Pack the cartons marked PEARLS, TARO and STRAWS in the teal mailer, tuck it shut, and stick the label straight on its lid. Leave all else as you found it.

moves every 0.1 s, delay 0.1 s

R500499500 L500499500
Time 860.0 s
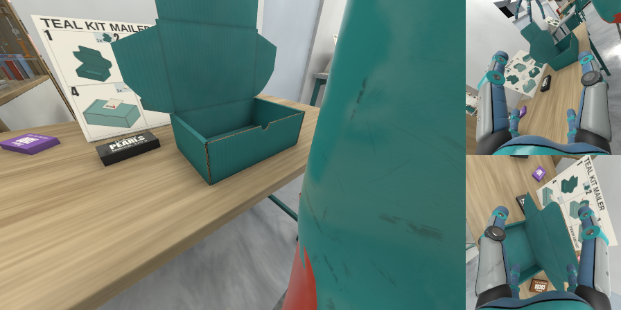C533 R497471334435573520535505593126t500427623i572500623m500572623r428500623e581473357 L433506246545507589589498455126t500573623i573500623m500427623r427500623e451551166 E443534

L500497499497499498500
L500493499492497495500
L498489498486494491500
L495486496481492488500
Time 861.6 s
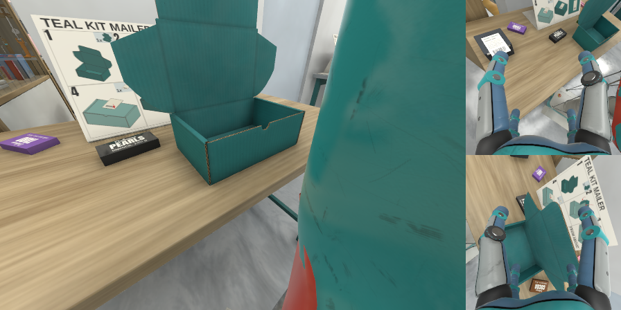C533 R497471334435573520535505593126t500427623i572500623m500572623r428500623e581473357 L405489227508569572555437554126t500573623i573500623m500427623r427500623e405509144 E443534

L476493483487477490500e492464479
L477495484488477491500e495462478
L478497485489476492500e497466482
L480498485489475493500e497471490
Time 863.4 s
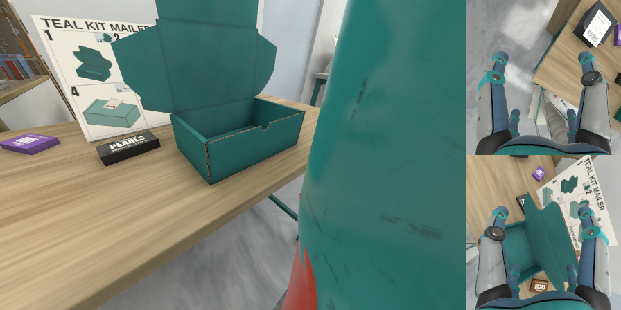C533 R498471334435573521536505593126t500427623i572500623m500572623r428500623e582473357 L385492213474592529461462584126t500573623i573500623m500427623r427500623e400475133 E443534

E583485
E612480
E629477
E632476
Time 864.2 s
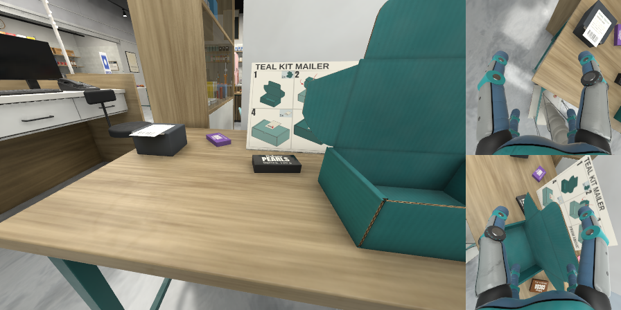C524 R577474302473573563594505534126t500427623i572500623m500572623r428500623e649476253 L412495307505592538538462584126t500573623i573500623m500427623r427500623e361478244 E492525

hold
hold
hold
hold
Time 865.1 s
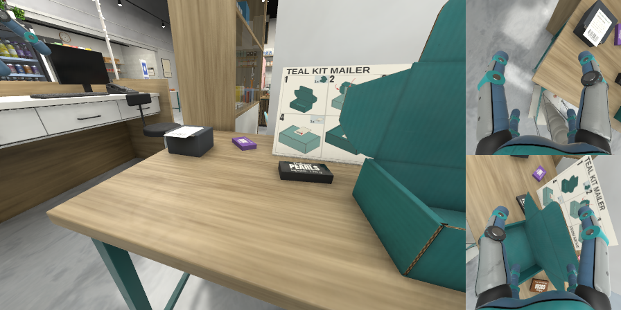C524 R582474297477573564596505528126t500427623i572500623m500572623r428500623e650476242 L417496313508592538544463582126t500573623i573500623m500427623r427500623e363478252 E496524

B469500500
B460500500
B452500501
B445500501
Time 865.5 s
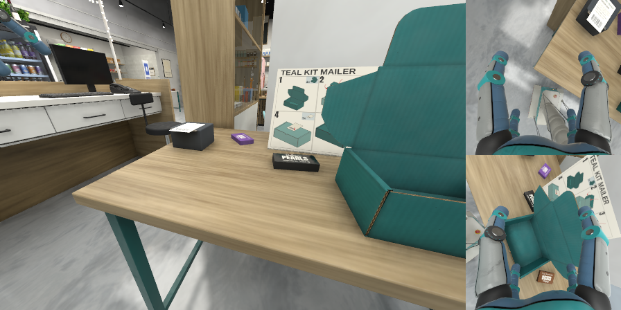C524 R582474297477573564596505528126t500427623i572500623m500572623r428500623e650476243 L417496313508592538544463582126t500573623i573500623m500427623r427500623e363478252 E496524

B439500501
B435500501
B433500501
B432500502
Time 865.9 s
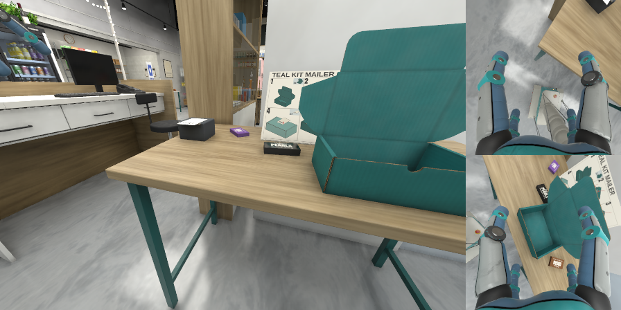C523 R582474297477573564596505528126t500427623i572500623m500572623r428500623e650476247 L417495313508592538544462582126t500573623i573500623m500427623r427500623e362478257 E496524

R500499499 B433500502
B435500502
B438500502
B443500502
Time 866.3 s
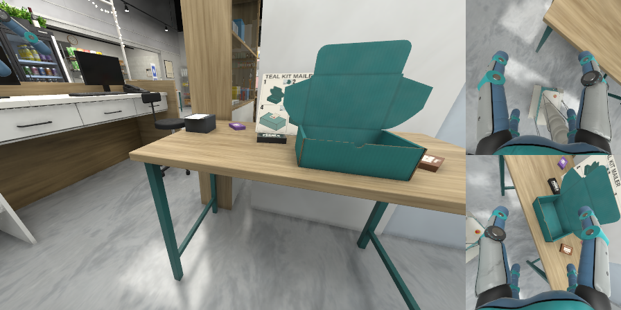C523 R582474297477573564596505528126t500427623i572500623m500572623r428500623e650476247 L417495313508592538544462582126t500573623i573500623m500427623r427500623e362478256 E496524

B449500501
B457500501
B465500501
B474500501
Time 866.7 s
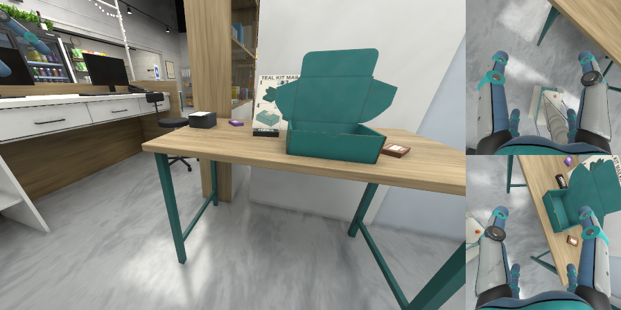C523 R582474297477573564596505528126t500427623i572500623m500572623r428500623e650476244 L417495313508592538544462582126t500573623i573500623m500427623r427500623e362478253 E496524

B484500501
B494500500
B502500494
B507499482
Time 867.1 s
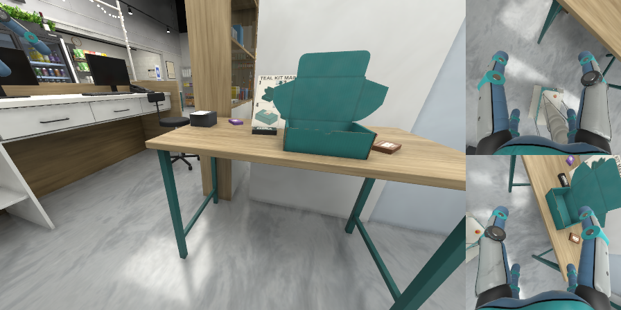C523 R582474297477573564596505528126t500427623i572500623m500572623r428500623e650476243 L417495313508592538544462582126t500573623i573500623m500427623r427500623e362478253 E496524

B511499467
R501499498 L501498499 B516498455
L501499501 B520497447
R501500501e501498495 L501500502 B523497439
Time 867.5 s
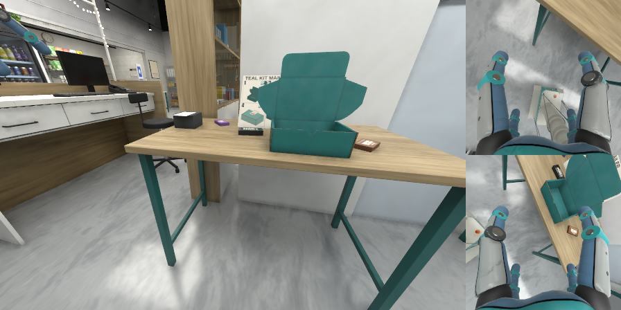C523 R582474297477573564596505528126t500427623i572500623m500572623r428500623e650476243 L417495313508592538544462582126t500573623i573500623m500427623r427500623e362478253 E496524

Re500497496 B525495435
L501499500 B527493437
B528491441
B529490443
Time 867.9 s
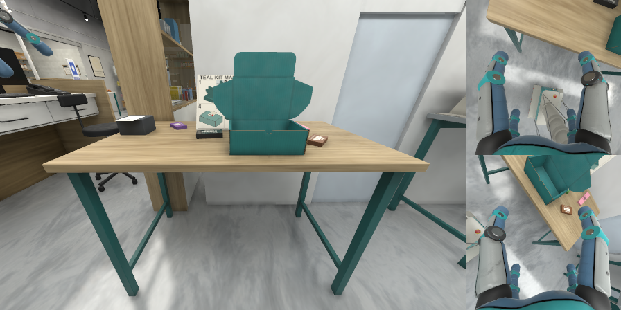C523 R582475297477573564596505528126t500427623i572500623m500572623r428500623e650476242 L417496314508592538544463582126t500573623i573500623m500427623r427500623e363479253 E496524

B528489444
B526487448
B524485453
L500498499 B522483460
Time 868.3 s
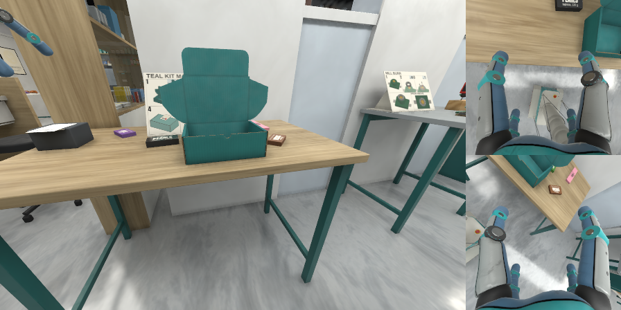C523 R582475297477573564596505528126t500427623i572500623m500572623r428500623e650476242 L417496314508592538544462582126t500573623i573500623m500427623r427500623e363479253 E496524

B520482469
B517480478
R500499500e499502504 L500499499 B513479489
L499499498 B509478502
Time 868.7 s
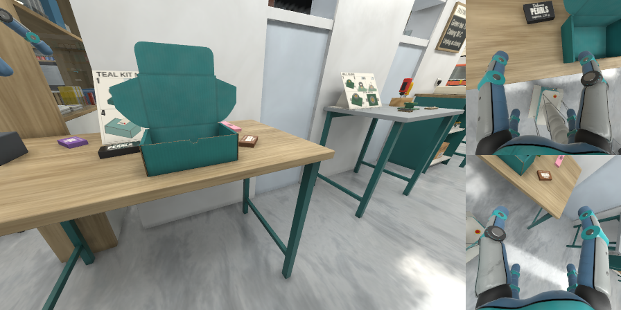C524 R582475297477573564596505528126t500427623i572500623m500572623r428500623e650476243 L417496313508592538544463582126t500573623i573500623m500427623r427500623e363479253 E496524

R500498499 B506478507
B510478509
L500498498 B521478513
R500500503 B533479529
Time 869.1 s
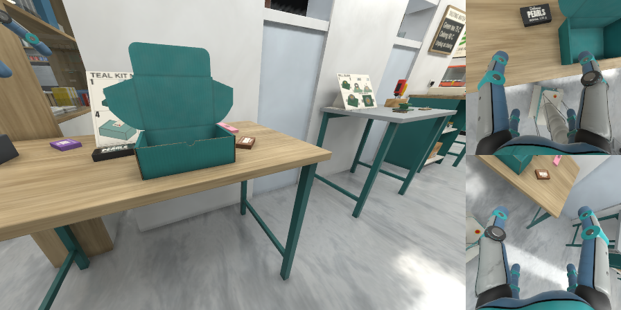C523 R582475297477573565596505528126t500427623i572500623m500572623r428500623e650477244 L417495313508592539544462582126t500573623i573500623m500427623r427500623e362479254 E496524

B542481543
L499500500 B551483555
R500499499 B559485561
L499500501 B564487565
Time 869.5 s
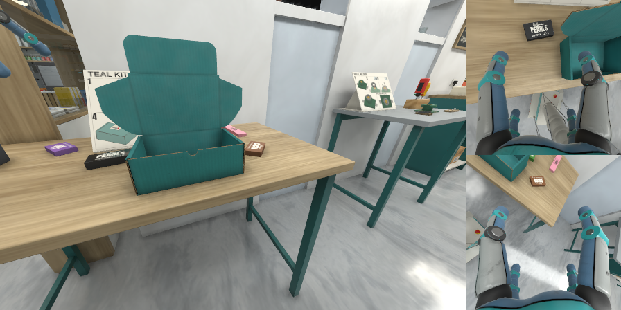C523 R582475297477573564596505528126t500427623i572500623m500572623r428500623e650476239 L417496313508592538544462582126t500573623i573500623m500427623r427500623e363479252 E496524

B567489568
R500498499 L500498499 B569492569
B567494566
B562496564
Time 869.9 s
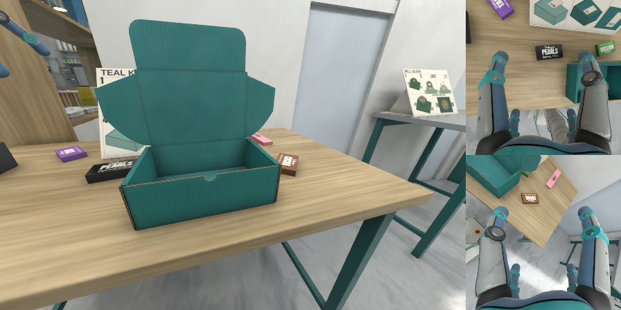C523 R581475297477573564596505528126t500427623i572500623m500572623r428500623e650476238 L417496313508592538544462582126t500573623i573500623m500427623r427500623e363479251 E496524

B555498559
B547499548
B536500536
B524501528
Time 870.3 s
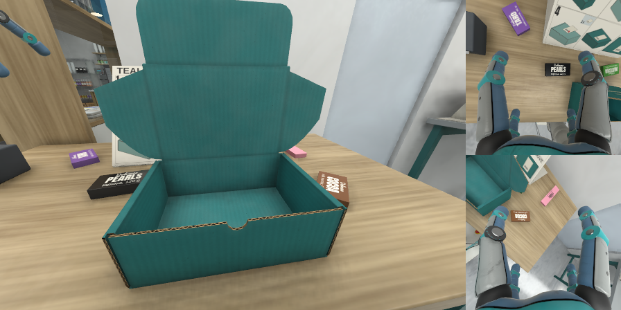C524 R581475297477573564596505528126t500427623i572500623m500572623r428500623e650476239 L417496313508592538544463582126t500573623i573500623m500427623r427500623e363478251 E496524

R500498495
R500498495 L501497498
hold
hold
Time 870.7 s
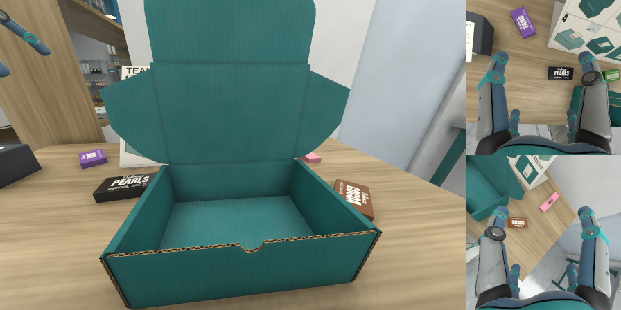C523 R581475297477573564596505528126t500427623i572500623m500572623r428500623e650476243 L417495313508592538544462582126t500573623i573500623m500427623r427500623e362479253 E496524

hold
hold
hold
L505496510497501498500t500497501i495500502m500505502r505500502 B500500500
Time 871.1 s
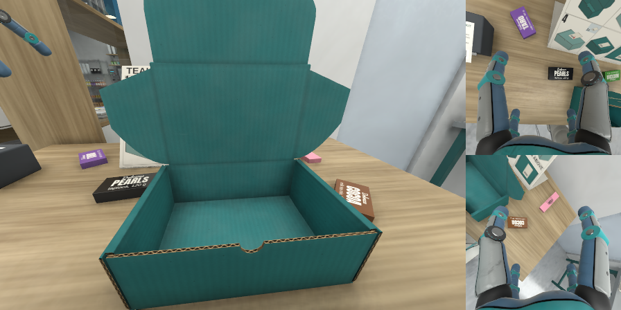C523 R581475297477573564596505528126t500427623i572500623m500572623r428500623e650476243 L417496313508592538544462582126t500573623i573500623m500427623r427500623e362479253 E496524

L510496522494503495500t500486504i479500505m500521505r521500505e511497521
L517505533493504494500t500495501i493500502m500507502r507500502e516499528
L523516538494503495500t500485503i477500503m500523503r523500503e523509534
L528526537494503495500t500501499i501500499m500499499r499500499e526517534
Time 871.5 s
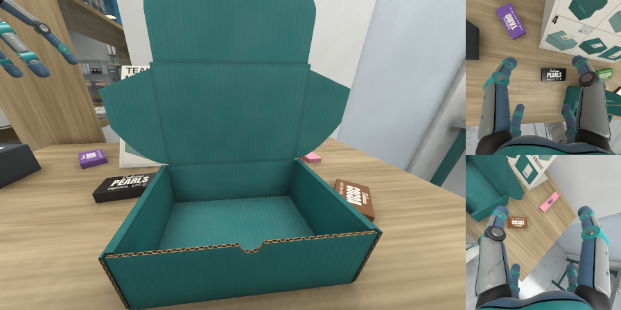C523 R581475297477573564596505528126t500427623i572500623m500572623r428500623e650476243 L423497324516594529545467583111t500564626i561500627m500439627r439500627e367478261 E496524

L531532530495503495500t500507497i511500496m500489496r489500496
L532538516495502495500
L532540504495502495500t500506498
L531543493494503495500
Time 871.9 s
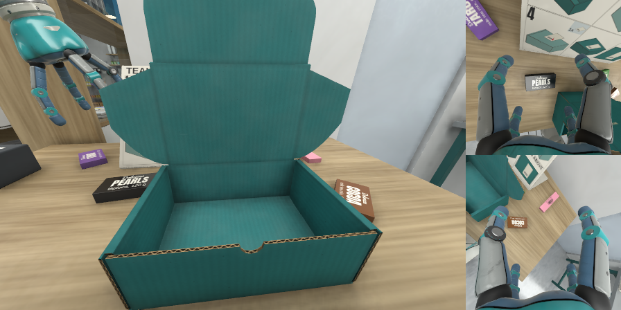C523 R581475297477573564596505528126t500427623i572500623m500572623r428500623e650476243 L438515334525595519546471584123t500569623i568500624m500432624r432500624e379489274 E496524

L527542487493503494500
L519534488494503495500
L510524492496502496500
L504512496498501497500
